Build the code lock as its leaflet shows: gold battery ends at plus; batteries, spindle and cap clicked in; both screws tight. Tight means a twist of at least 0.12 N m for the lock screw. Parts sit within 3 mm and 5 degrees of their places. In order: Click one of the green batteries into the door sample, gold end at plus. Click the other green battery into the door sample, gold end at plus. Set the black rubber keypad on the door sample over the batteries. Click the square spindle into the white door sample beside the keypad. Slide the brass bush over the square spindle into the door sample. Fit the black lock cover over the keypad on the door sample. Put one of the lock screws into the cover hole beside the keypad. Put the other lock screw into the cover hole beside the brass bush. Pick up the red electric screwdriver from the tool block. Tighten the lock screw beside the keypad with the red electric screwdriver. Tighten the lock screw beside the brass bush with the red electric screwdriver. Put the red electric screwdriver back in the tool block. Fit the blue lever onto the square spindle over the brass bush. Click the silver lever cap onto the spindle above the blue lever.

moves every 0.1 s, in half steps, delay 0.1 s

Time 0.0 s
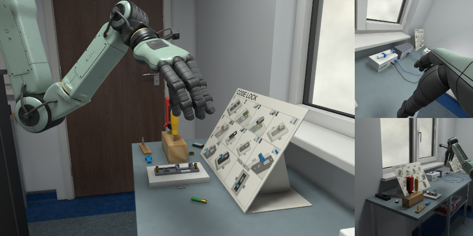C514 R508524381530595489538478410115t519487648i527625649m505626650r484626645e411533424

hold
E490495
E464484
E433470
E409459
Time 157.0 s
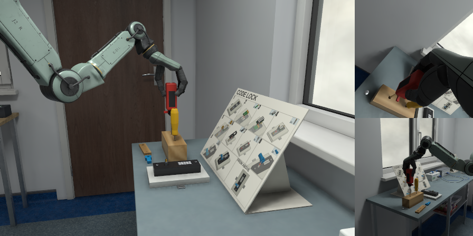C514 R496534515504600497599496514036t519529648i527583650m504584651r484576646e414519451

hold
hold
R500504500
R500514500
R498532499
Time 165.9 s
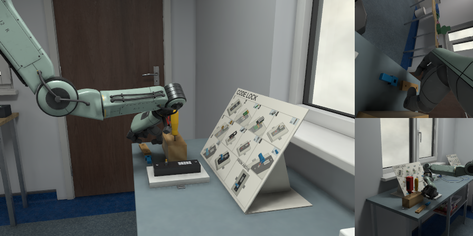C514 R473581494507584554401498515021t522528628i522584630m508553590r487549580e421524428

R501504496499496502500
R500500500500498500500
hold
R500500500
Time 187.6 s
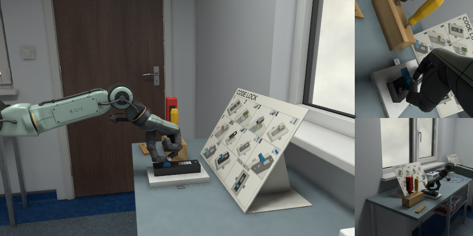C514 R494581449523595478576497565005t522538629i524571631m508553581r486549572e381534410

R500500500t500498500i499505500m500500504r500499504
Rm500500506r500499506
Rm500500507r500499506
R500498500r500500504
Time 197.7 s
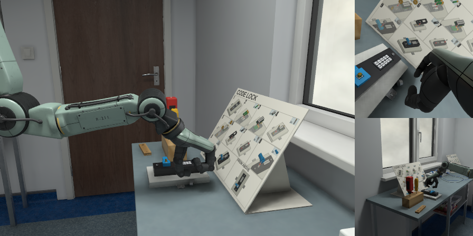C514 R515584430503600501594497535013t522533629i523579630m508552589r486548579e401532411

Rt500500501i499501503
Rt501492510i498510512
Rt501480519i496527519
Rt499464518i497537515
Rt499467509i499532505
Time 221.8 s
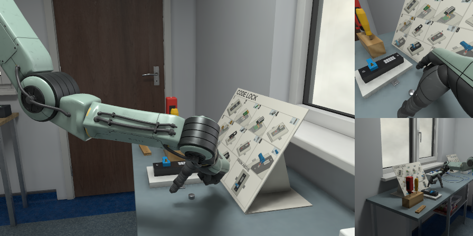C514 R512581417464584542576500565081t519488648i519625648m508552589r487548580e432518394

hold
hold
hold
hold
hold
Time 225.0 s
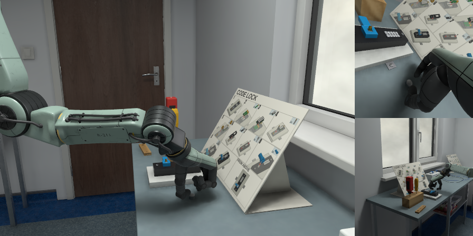C514 R513593417502600501577498564014t522533629i523579630m508553589r487548579e407530406

R499514502
R500506500
hold
hold
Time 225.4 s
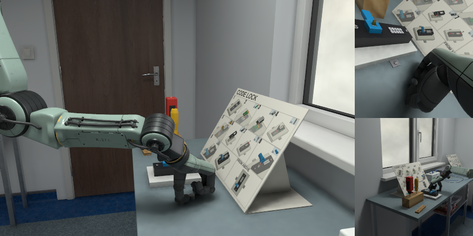C514 R512596417502600501576498565013t522534628i523579630m508552590r487548579e407530406

Rt500503500i500497500
Rt500505500i500496500
Ri500496500
Ri500496501
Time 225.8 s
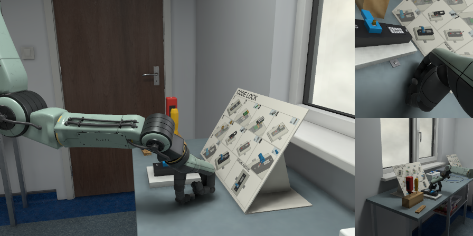C514 R512597417502600501576498564008t522537628i524576630m508552590r487548579e407530406

Ri500496501
Ri500496501
R499504502t500498500i500499500
Rt500500499i500499499m500500498r500500499
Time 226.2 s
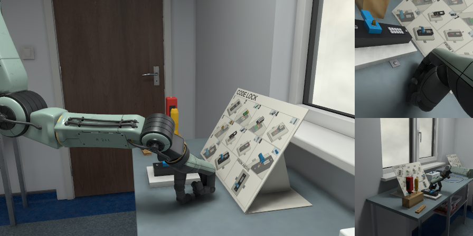C514 R512596418502600502576497564005t522538629i524573631m508552590r487548579e407530406

Rt500502499i500499499m500499496r500500496
Rt501503499i501497499
Rm500500496r500500496
Rm500500496r500500497
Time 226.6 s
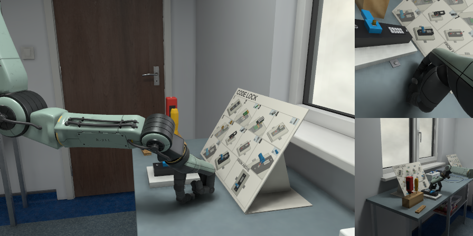C514 R512597418502600501576498564004t522538628i524572630m508551586r487548576e407530406

Rt501503500i500498500m500500496r500500497
Rm500500496r500501497
hold
R500498500i500497499m500501497r500501498
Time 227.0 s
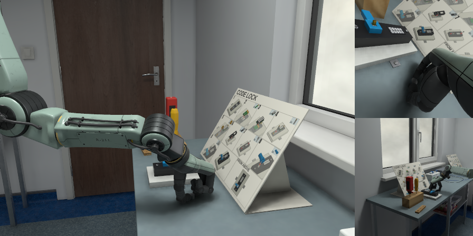C514 R512597418502600501576498565004t522539628i524572630m508552581r487549572e407530406

R500488500
R494476508t500504499m500501498r500501498
R486468522
R475462541
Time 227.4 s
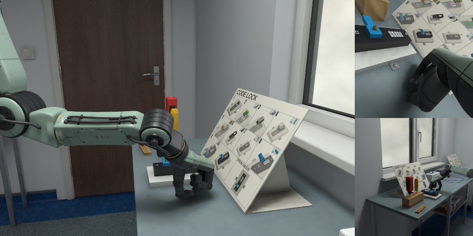C514 R511593419502600501576498565004t522539629i524572630m508553578r486550570e406531406

R462456561501500498500
R453450577
R449448582
R453452577502500501500
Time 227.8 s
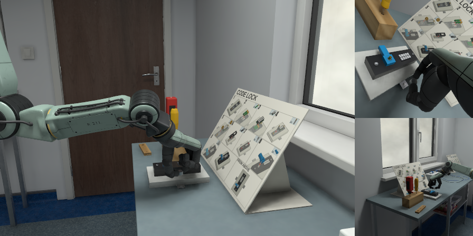C514 R503583433503600502576497564004t522539629i524572630m508553578r486550569e397533409

R457464568502500504500
R467480555
R477494541
R487506525
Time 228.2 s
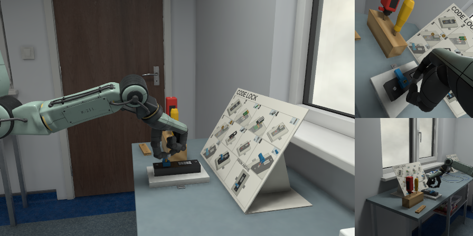C514 R495576447502600502577498564004t522539629i524572630m508553578r486550569e390534411

R494514508
R499514502
hold
R500502500
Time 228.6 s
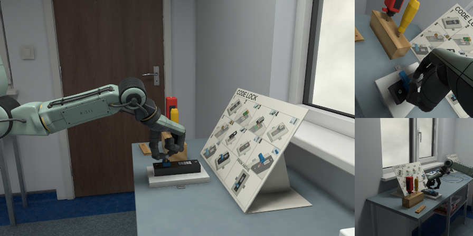C514 R493579449501600502577498564004t522539629i524572630m508553578r486550569e388534411

hold
hold
R501502498499498502500
R500506497
hold
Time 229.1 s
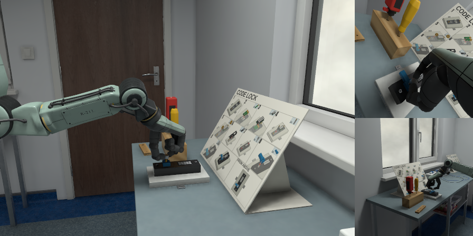C514 R493579449501600502576498565004t522539629i524572630m508553578r486550569e389534411

hold
hold
R500502500
R500504500
R500506500
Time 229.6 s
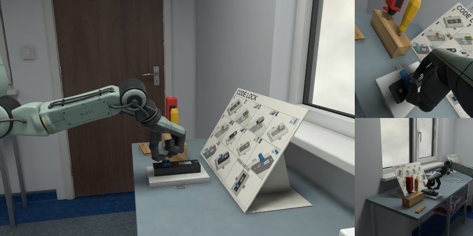C514 R493580449501600502576498565004t522539629i524572630m508553578r486550569e389534411

R500506500
hold
hold
hold
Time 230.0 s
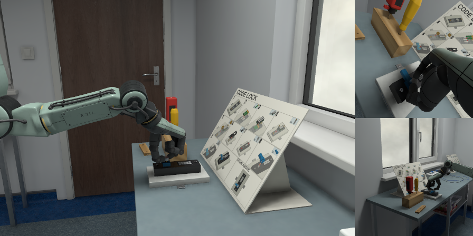C514 R493581449501600502576498565004t522539629i524572630m508553578r486550569e389534411

R500502500
R500504500
R500506500
R500504500
R500502500
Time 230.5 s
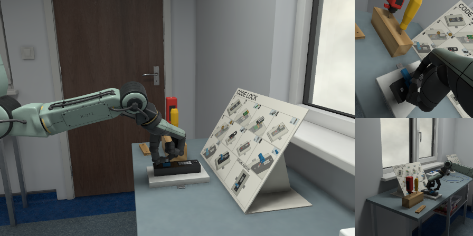C514 R493582449501600502576498565004t522539629i524572630m508553578r486550569e389534411

hold
hold
Rt501502499i500498500
Rt500500501i500499500
Rt500499500i500501500
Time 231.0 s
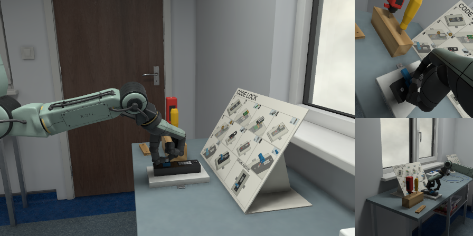C514 R493582449501600502576498565005t522539629i524572630m508553578r486550569e389534411

hold
Rt500499499i500501499
Rt500498500i500501500
Rt500497500i500503500
Rt500498500
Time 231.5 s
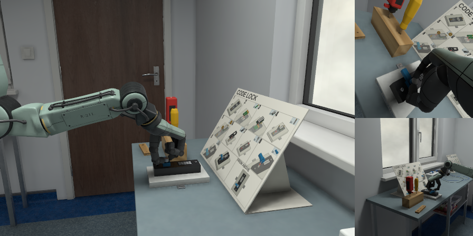C514 R493582449501600502576498565007t522537628i524573630m508553578r486550569e389534411

R500496500t500499500m500500503r500499503
R500488500t500501500m500499507r500499506
R500484500m500500507r500499507
R500484500m500500507r500499506
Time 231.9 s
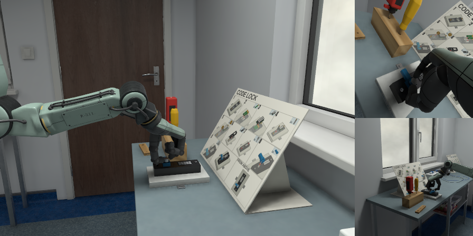C514 R493581449501600502576498565010t522535629i524576630m508553581r487549572e389534411

R500490500m500500505r500499504
Rr500499503
Rr500500502
Rm500500501
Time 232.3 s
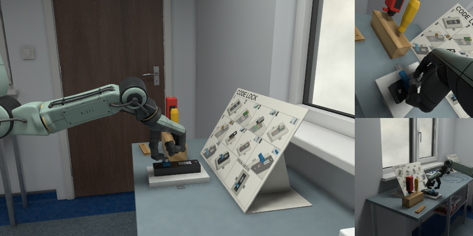C514 R493578449501600502576498565009t522536628i524576630m508552589r487548579e389534411

hold
Rt500503500i500497500
Rt500504500i500496500
Rt500504500i500496500
Ri500495500
Ri500495500
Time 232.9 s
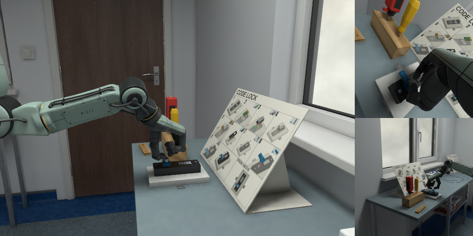C514 R493578449501600502576498565003t522540629i524572630m508552589r487548580e389534411

Rt500502500
Rt500503500i500495500
Rt500504500i500495500
Rt500504500
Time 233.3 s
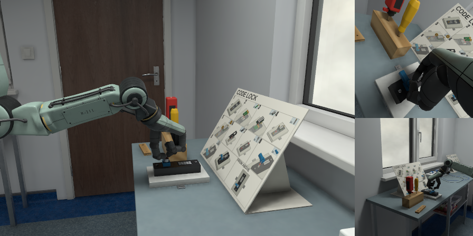C514 R493578449501600502576498565000t522543629i525566631m508552589r487548580e389534411

Rt500504500i500497500
R500502500t500504500i500498500
R500508500t500504500
R499514502t500500499
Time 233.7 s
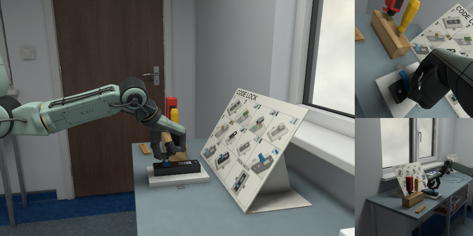C514 R493579449501600502576498565000t522547629i525563631m508552589r487548580e389534411

R499520502t501502499i501497499m500500498r500500498
R497526500t502509495i502491495m500500497r500500497
R497530500t503517491i503485491m500500496r500500496
R497532500t504521488i504481488m500500496r500500496
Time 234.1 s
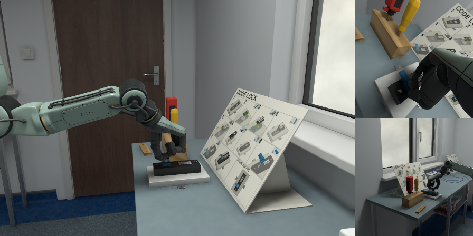C514 R494580449502600502576497565000t522547627i526561628m508552587r487549577e389534411

Ri503482489m500500496r500500497
Rm500500496r500500497
Rt504520489m500500496r500501497
Rm500500496r500501497
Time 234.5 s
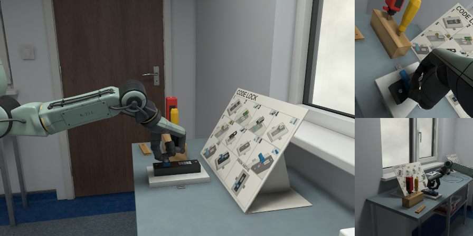C514 R494580449502600503576497565000t522548626i526561628m508552582r487549573e389534411

R497524500t503517493i502486493m500500499
R498514499t500500504i499504504m500500504r500499503
R499498502498500499500t497482510i495524509m499500507r500499507
R499476502500504497500t497473511i496527510m499500508
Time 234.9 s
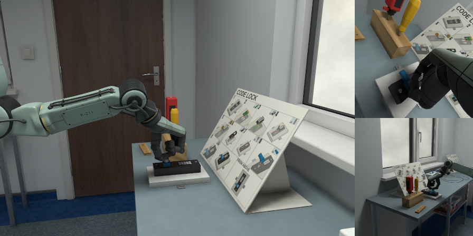C514 R494579449501600502576497565000t522548628i526562630m508552582r487549573e389534411

R500456503503512490500t496471509i494532508m500500503r500500505
R502440507508522479500t498479504i497517503m500500504r500500503
R502432507513528472500t499491501i498508501m500500502
R504430505516530472500t500497501i500501501
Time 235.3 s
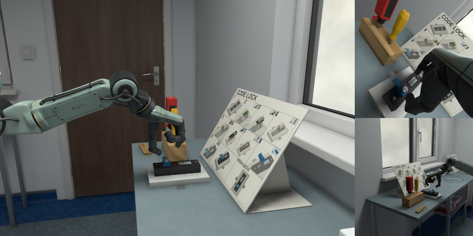C514 R495569450513599505582486555038t518517639i520596639m508552589r487548579e384534411

R505434504516526475500t500501500
R505444504513522480500t502501500
R505460504511516486500
R504474501509510492500
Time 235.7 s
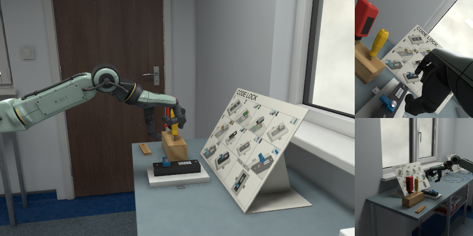C514 R496555451531594511587467537038t519517639i520596640m508552589r487548580e374534409

R503486500504506495500
hold
hold
hold
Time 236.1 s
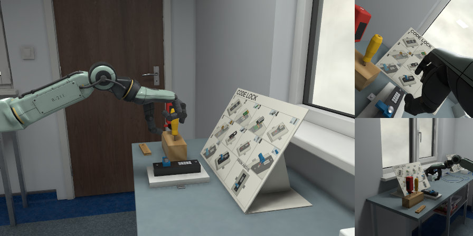C514 R497552451535593512587463533038t520517639i520596640m508552589r487548580e373534408

hold
hold
hold
hold
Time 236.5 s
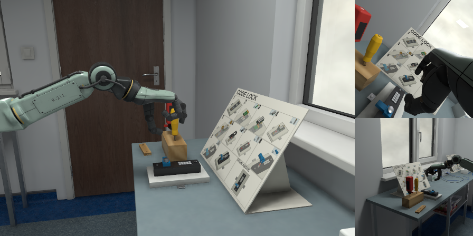C514 R497553451535593512587463533038t520517639i520596640m508552589r487548580e372534408

hold
hold
hold
hold
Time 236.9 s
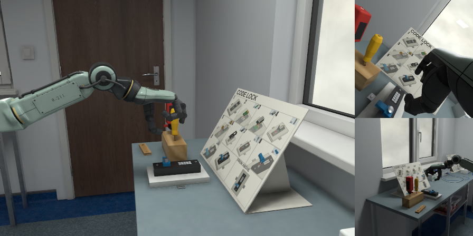C514 R497553451535593512587463533038t520517639i520596640m508552589r487548580e372534408

done
